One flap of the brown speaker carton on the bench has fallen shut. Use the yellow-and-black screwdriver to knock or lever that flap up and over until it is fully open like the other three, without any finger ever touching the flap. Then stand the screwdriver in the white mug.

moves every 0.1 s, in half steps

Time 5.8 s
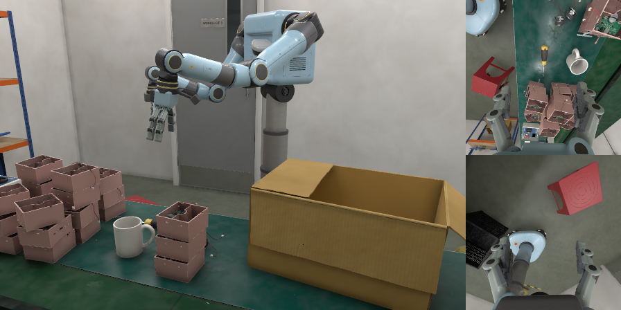C516 R408587681500600499457501590104e475556714 L443567528484599504476500403104e515524573

R501544501e500544500 L501544501e500544500
R500540500e500544500 L501540501e501544499
R500540500e500544500 L501538501e501544499
R500544500e500544500 L500542500e500544500
R501544501e500544500 L500542500e499544499
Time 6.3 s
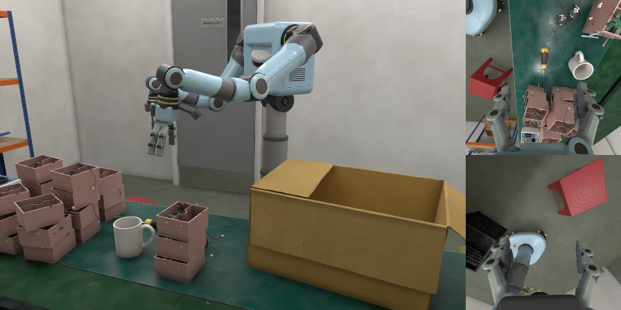C516 R407599681500600499457501590104e475567714 L443578528484599504476500403104e515535573

R503544500e500544500 L501542501e500544497
R503542500e500544500 L501538501e501544499
R503546500e500544500 L503542500e501544499
R501546501501500499500e500544500 L501540499e500544497
R501548501e500544500 L500542500e499546499
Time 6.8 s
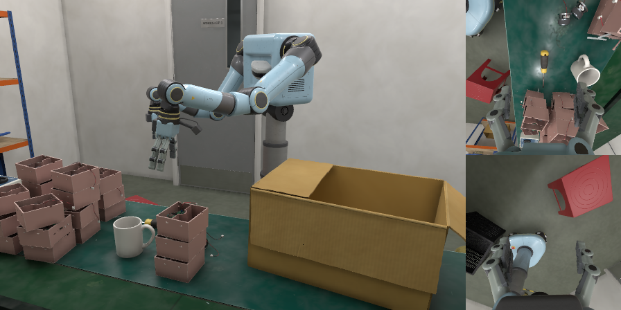C516 R408611681500600500457501590104e476579714 L444590528484599504476500403104e515547573

R501548501e500546500 L500542500e499546499
R503548503e501546501 L501542501e499546499
R504546501500500497500e499544501 L501540501e499546499
R504548501e499544501 L501542501e499546499
R501548501e500544500 L500540500e500546497
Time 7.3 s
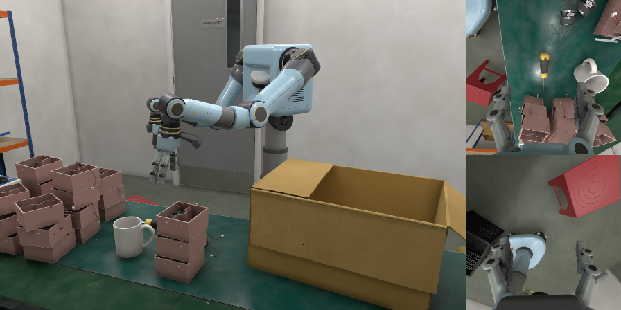C516 R408624681502600500457501590104e476590714 L443601528484599504476500403104e515559573

R501550501501500499500e500546500 L500540500e500546497
R503548503e500546500 L500538500e500546497
R504550501501500499500e501546499 L501542501e500548497
R504548501e500546500 L501538501e500546497
R504542501500500497500e499544499 L501534501e499546496
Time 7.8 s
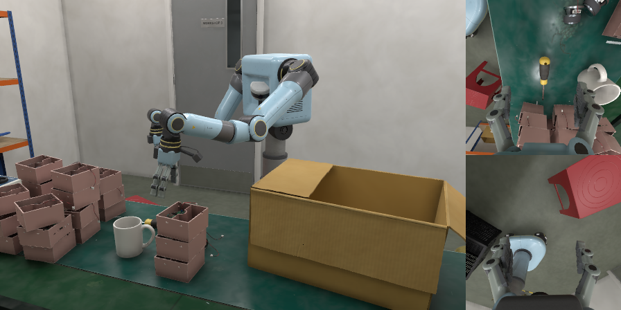C516 R409637682503600501457501591104e476602714 L443611528484599504476500403104e515572572

R501532501e496540499 L500524500e499540496
R501520501e496526499 L500514500e499526496
L500504500
hold
R501502501
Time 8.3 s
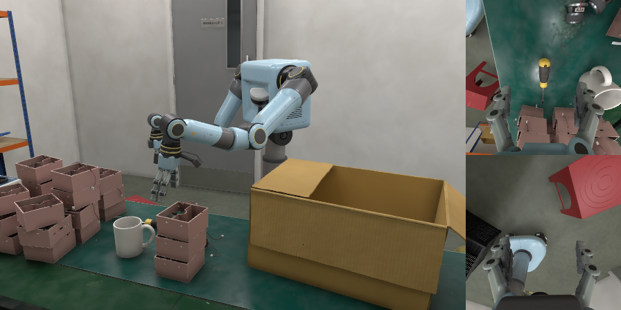C516 R409641682504600501457501591104e475608715 L443615528484599504476500403104e515577572

hold
R500502500
L500502500500500500460
L497520500500500500460
L490548501500498500460
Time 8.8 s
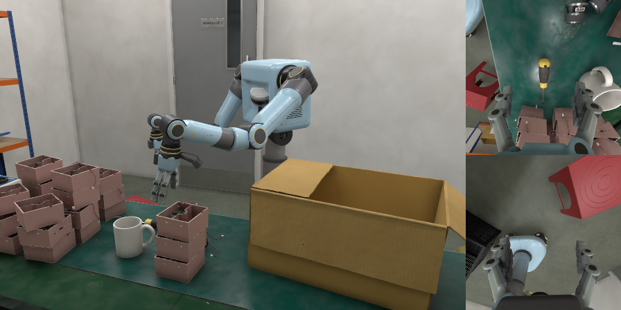C516 R409642682504600501457501591104e475608715 L443616528484599504476500403095e515577572

L486570503500498500460
L484578504499500501469
L487572504
L490562504
L492548503
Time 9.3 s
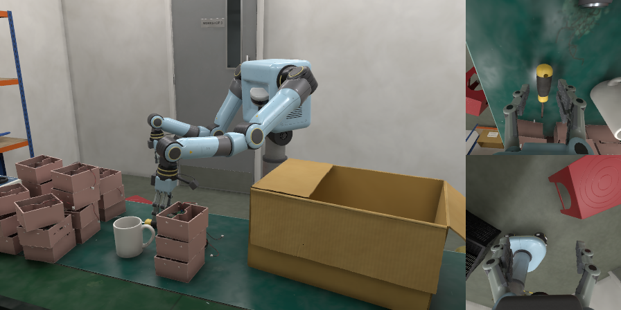C516 R409642682504600501457501591104e475608715 L440634529484599504477500403052e512577574

L493538501
L494528500
L497520500
L500512500
L500504500
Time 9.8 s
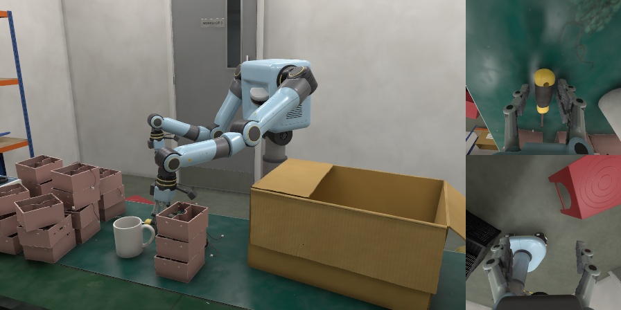C516 R409642682504600501457501591104e475608715 L438642529484599503477500403052e510575575

hold
hold
L501498501500500500466
hold
hold
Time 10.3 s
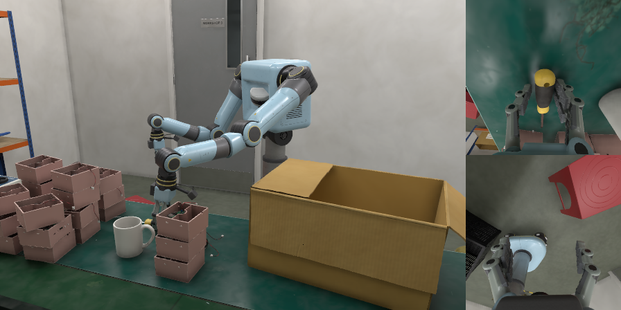C516 R409642682504600501457501591104e475608715 L438642529484599503477499403038e510576575

hold
L500500500
hold
hold
L501490499
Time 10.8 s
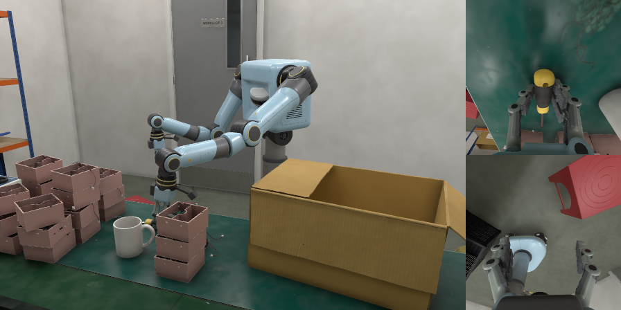C516 R409642682504600501457501591104e475608715 L438642529484599503477500403031e510575575

L501474499
L504450499
L506430500
L507414499
L507406499
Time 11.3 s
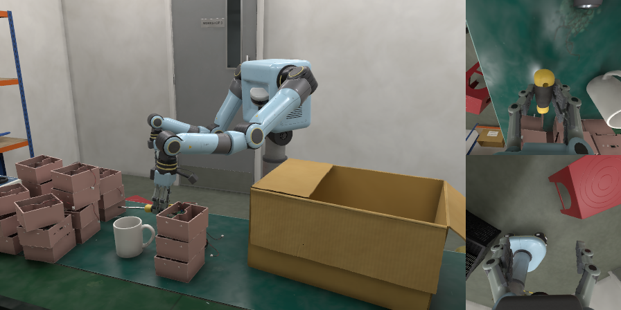C516 R409642682504600501457501591104e475608715 L439626528484599503477499403031e513577574

L506430500
L503468500503500500500
hold
hold
L504478476494502506500
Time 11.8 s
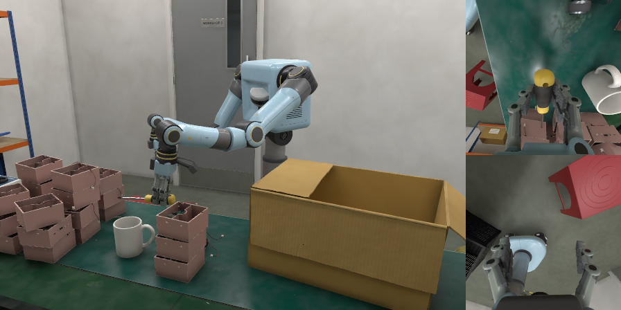C516 R409642682504600501457501591104e475608715 L440619528484599504477500403031e513576573

L509456449490504510500
L516438428487504513500
L520432421486504514500
L524426419484506513500
L530428419483506511500
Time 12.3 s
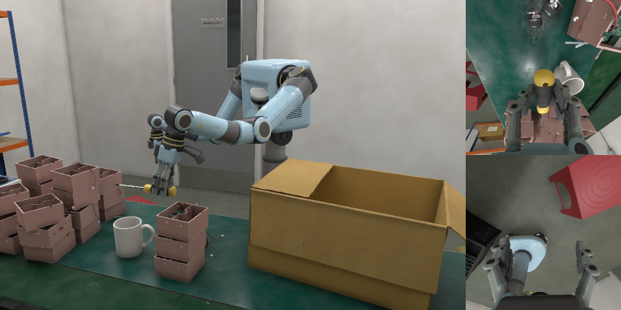C516 R409642682504600501457501591104e475608715 L445603509473596493473485405031e517570565

L536432419482504510500
L544436419482504507500
L551438421482502504500
L557440421483502503500
L562444424483502500500
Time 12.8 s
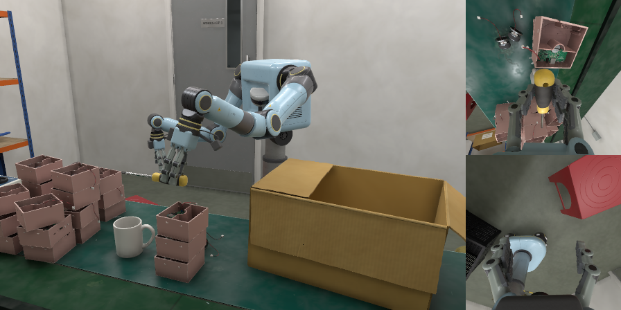C516 R409642682504600501457501591104e475608715 L457587488468592479471469409031e525563556

L568444427483500500500
L572448431482500499500
L575450434483500497500
L578452437486500494500
L582454438486500494500
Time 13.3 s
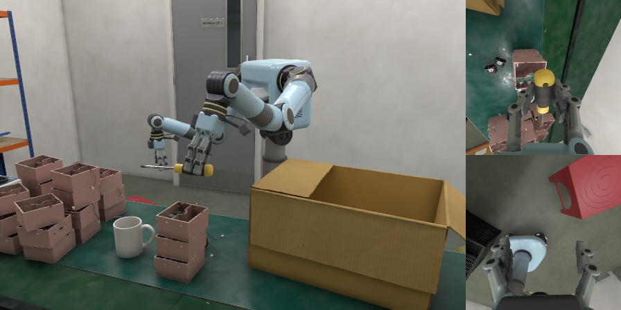C516 R409642682504600501457501591104e475608715 L477574470471589466470458415031e535557548

L586454442484500493500
L589456445484498490500
L592458451486498489500
L595460454489498489500
L598460456490498487500
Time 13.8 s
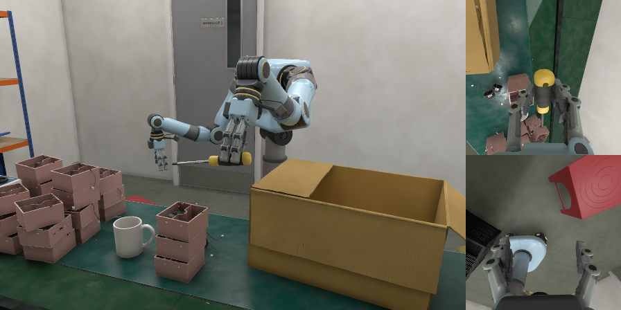C516 R409642682504600501458501591104e475608715 L500563456479587455466451420031e546552543

L601462459489498486500
L602464463490498484500
L605466466492498483500
L606468471493498482500
L606472476493498482500
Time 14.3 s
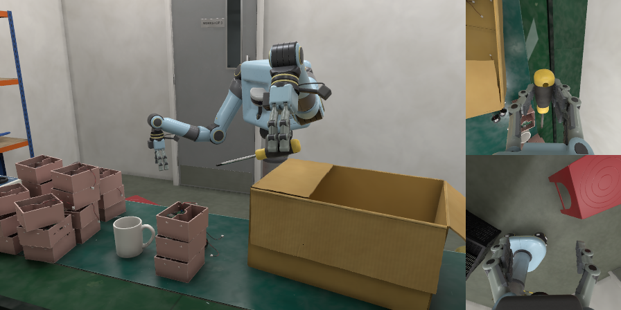C516 R409642682504600501457501591104e475608715 L527555447493585448460450423031e557547540

L608474480496498482500
L609476485499498482500
L610480489500498480500
L612484493501498479500
L613490497506498477500
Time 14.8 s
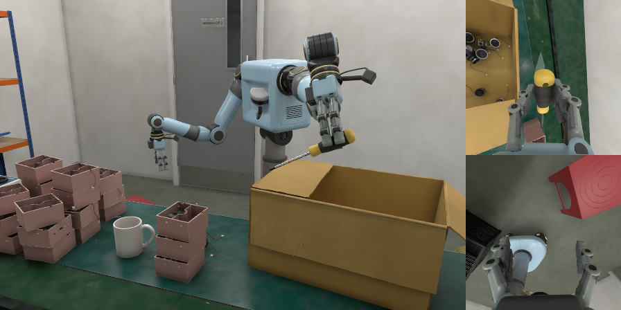C516 R409642682504600501457501591104e475608715 L556550443509585448452458423031e569543539

L613496503509500477500
L609512510516500479500
L602528517520500480500
L581544521523502486500
L558548521523502492500
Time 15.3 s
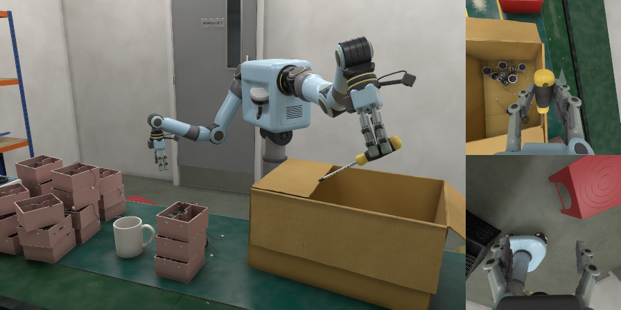C516 R409642682504600501457501591104e475608715 L581557446523589461446479419031e579540539

L530532513514502497500
L508512506
L500500503501500499500
hold
L499498501
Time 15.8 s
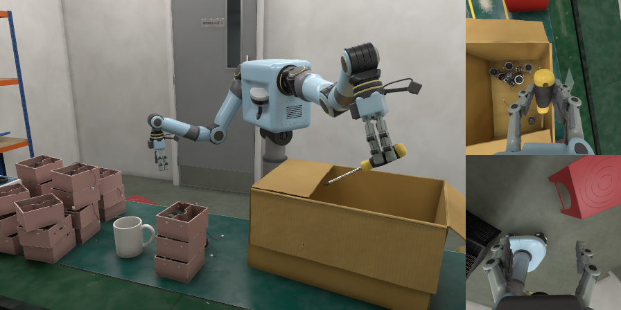C516 R409642682504600501457501591104e475608715 L583560448524591466445484418031e580540539

hold
hold
hold
L500496503
hold
hold
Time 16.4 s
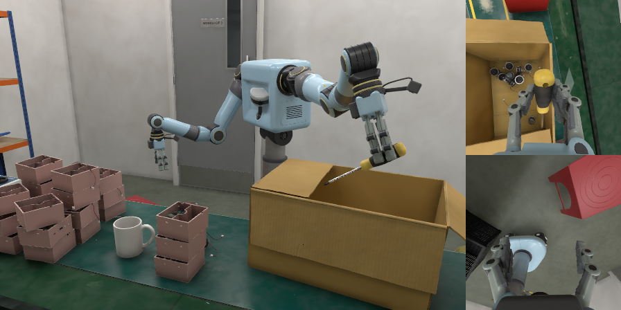C516 R409642682504600501457501591104e475608715 L583560448524591466445483418031e580540540

hold
L501522504506500503500
L503546511513502504500
L501564516518502504500
L500570520520502506500
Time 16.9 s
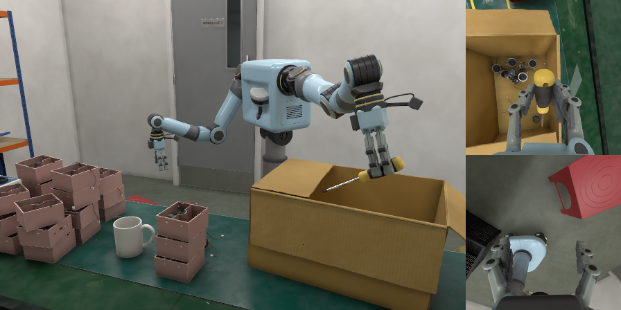C516 R409642682504600501457501591104e475608715 L584570450521594474445490417031e581541540

L490570524520502511500
L484564527520502517500
L470550524517506523500
L458532517513508527500
L450496501501512530500
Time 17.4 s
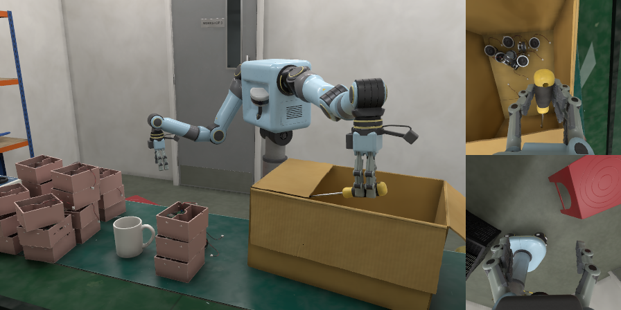C516 R409642682504600501457501591104e475608715 L576583455503599488442492419031e581543540

L449462486490516530500
L451442476483516525500
L449434474480516523500
L448432479480518520500
L449432483480520520500
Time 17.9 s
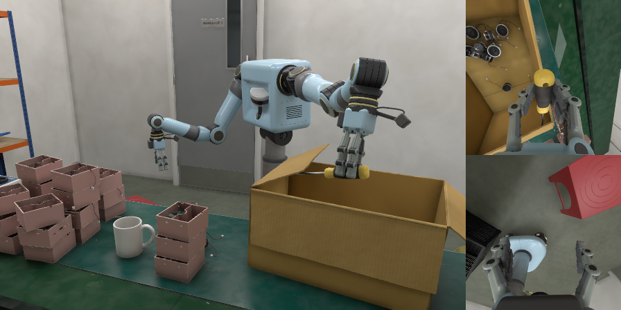C516 R409642682504600501457501591104e475608715 L563568449480595474434468432031e580540539

L443434489482522521500
L436442496483524520500
L428454501486526517500
L422466507489526517500
L417476510490524516500
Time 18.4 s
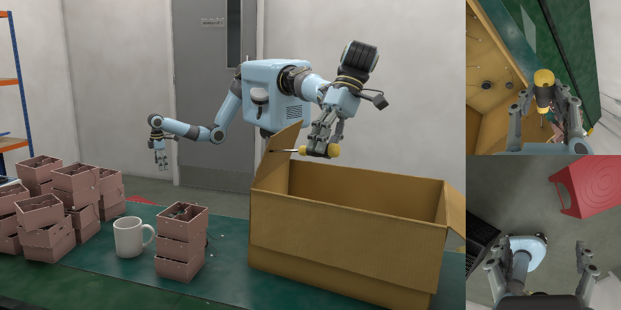C516 R409642682504600501457501591104e475608715 L545556449460586469428449453031e578539539

L417486513491524514500
L418496514493524510500
L418502514494524508500
L417510515493524507500
L418516517493524504500
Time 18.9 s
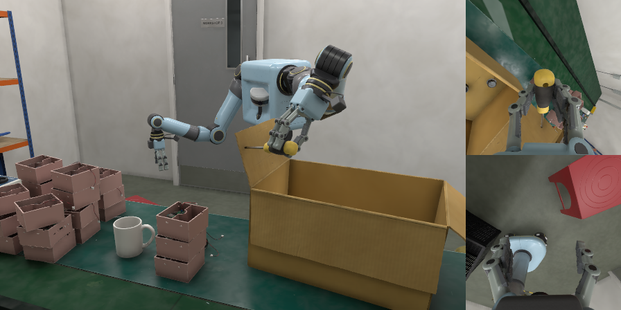C516 R409642682504600501457501591104e475608715 L523557453447581474424441473031e571542539

L424524517493522501500
L426530517492522500500
L431538518492524497500
L433542518490524496500
L441546517487524493500
